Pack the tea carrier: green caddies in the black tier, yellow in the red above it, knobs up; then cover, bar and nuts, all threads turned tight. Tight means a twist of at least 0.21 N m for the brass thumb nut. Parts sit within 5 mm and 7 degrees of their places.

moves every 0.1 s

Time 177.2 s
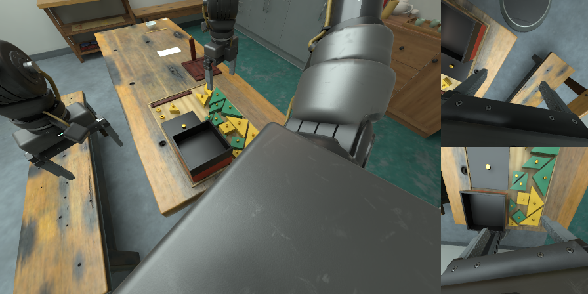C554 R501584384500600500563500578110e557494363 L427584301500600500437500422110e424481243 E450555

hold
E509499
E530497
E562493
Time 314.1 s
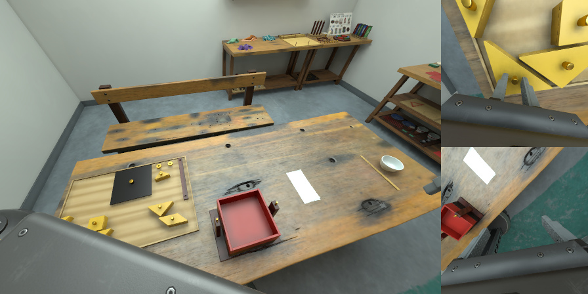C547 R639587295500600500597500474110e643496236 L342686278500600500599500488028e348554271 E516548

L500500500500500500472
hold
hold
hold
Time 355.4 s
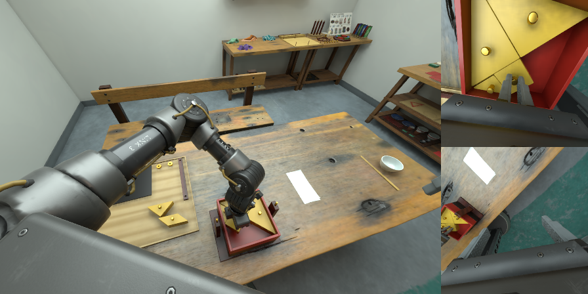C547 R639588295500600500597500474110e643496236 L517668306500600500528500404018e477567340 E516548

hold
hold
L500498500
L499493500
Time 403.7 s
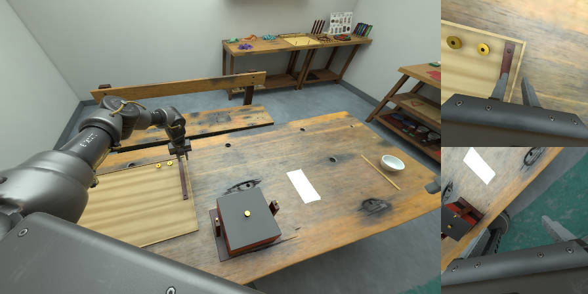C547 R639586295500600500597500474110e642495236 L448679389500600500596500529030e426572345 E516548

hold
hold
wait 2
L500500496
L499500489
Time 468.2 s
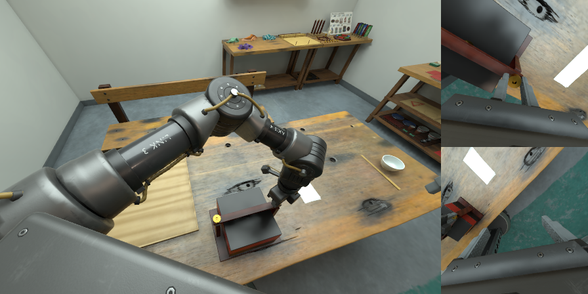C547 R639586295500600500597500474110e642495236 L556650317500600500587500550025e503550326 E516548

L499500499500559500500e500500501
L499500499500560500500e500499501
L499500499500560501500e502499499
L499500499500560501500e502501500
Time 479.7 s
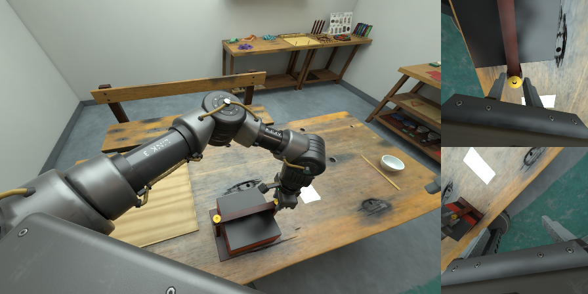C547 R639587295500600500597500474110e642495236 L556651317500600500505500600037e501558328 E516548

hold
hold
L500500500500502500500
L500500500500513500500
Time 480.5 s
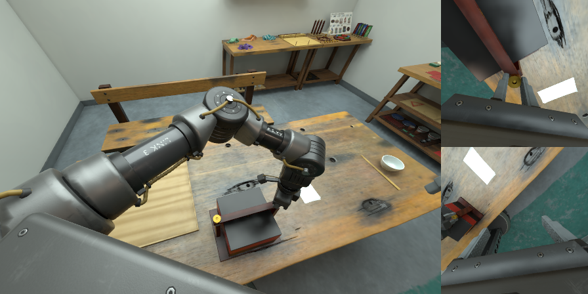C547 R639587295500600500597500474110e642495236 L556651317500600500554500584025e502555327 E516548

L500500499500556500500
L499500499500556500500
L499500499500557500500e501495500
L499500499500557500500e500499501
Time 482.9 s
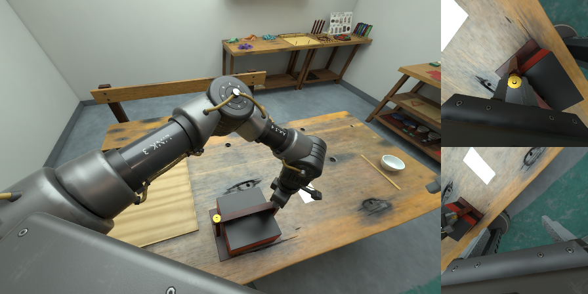C547 R639586295500600500597500474110e642494236 L556650317500600500436500423025e503550326 E516548

L499500500500503500500
hold
hold
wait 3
L499500500500501500515
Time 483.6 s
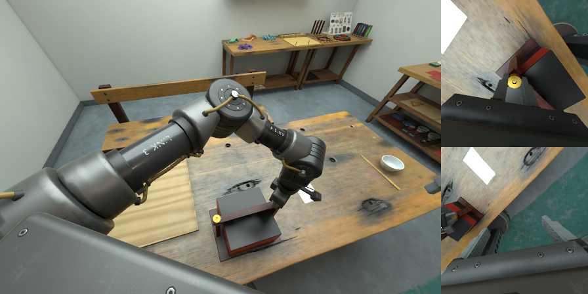C547 R639587295500600500597500474110e642495236 L556651317500600500435500424025e503551326 E516548

hold
hold
hold
L500497500
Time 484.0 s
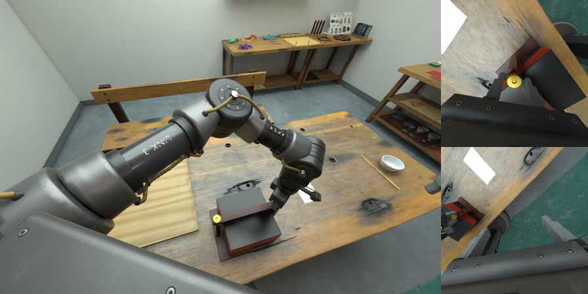C547 R639587295500600500597500474110e642495236 L556651317500600500434500425040e503551326 E516548

L500493500
L500487501500500500505
L499482502
L498481509
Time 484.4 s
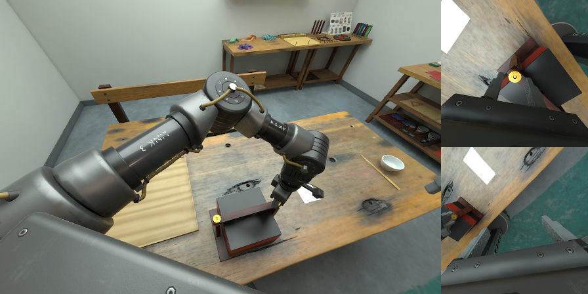C547 R639587295500600500597500474110e642495236 L555645318500600500434500425045e502547327 E516548

L496483519
L493484531
L491485541
L490485546
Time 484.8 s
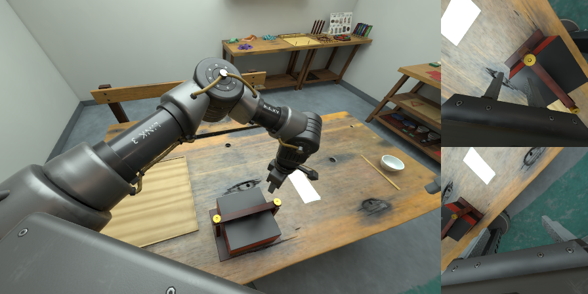C547 R639587295500600500597500474110e642495236 L553639331500600500434500425045e498542330 E516548

L491485543
L493485534
L496485521
L497488511
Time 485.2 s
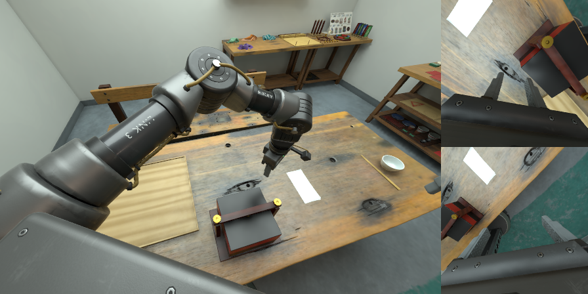C547 R639587295500600500597500474110e642495236 L550633343500600500434500425045e494538332 E516548

L499493505
hold
hold
hold
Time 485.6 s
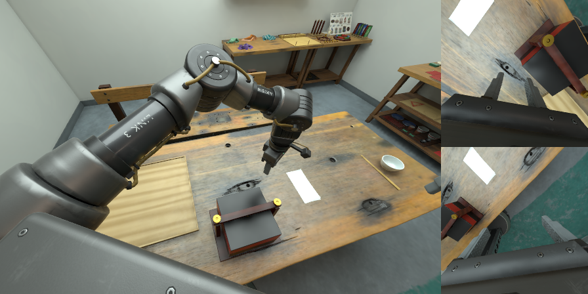C547 R639587295500600500597500474110e642495236 L550632344500600500434500425045e494537332 E516548

hold
hold
hold
hold
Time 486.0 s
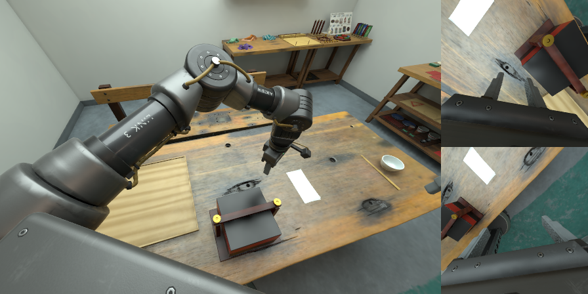C547 R639587295500600500597500474110e642495236 L550632344500600500434500425045e494537332 E516548

L499500500
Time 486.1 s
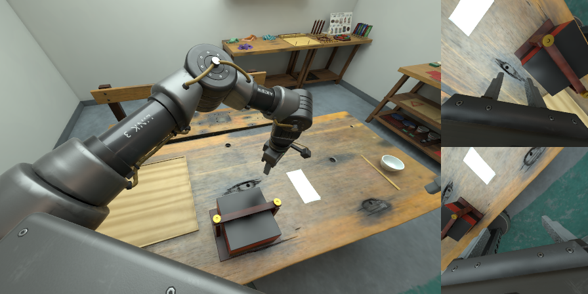C547 R639587295500600500597500474110e642495236 L550632344500600500434500425045e494537332 E516548

done
